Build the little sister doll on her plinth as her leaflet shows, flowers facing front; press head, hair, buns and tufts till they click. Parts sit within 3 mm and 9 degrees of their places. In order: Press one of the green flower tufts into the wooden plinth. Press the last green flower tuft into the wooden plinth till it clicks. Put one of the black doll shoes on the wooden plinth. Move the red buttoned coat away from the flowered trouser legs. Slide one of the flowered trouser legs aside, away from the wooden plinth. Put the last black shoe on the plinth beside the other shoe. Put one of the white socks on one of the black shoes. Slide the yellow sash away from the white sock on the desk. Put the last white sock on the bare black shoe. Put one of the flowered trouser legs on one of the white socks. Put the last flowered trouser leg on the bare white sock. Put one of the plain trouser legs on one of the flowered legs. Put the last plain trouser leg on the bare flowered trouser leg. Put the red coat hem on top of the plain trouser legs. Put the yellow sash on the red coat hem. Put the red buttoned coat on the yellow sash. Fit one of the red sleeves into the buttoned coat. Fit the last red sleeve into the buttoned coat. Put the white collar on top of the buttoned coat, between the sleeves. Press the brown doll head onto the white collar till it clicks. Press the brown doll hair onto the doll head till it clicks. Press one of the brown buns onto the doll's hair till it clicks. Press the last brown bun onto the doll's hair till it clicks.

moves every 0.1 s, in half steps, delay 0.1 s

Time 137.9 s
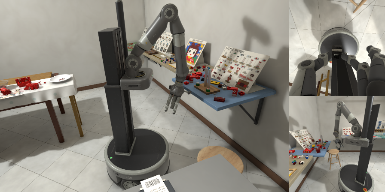C527 R546675555480598502459493409027t500473676i530598675m500523678r470597675e538513556

R526424493491538496500
R525424494494540495500
R527430495496542496500
R526436497496544494500
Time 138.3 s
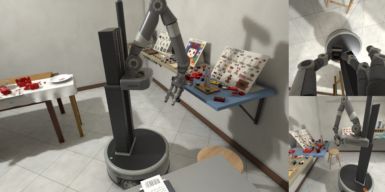C527 R551658554485599502434491425027t500473676i530598675m500523678r470597675e522502561

R527442500499544493500
R526446502501544494500
R525452503504544493500
R524460505504542493500
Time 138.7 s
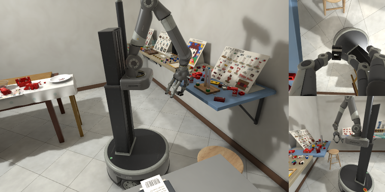C527 R557646554491599505413494451027t500473676i530598675m500523678r470597675e509497563

R519468503505536494500
R516474503504530496500
R513482502504522497500
R508490502504512497500
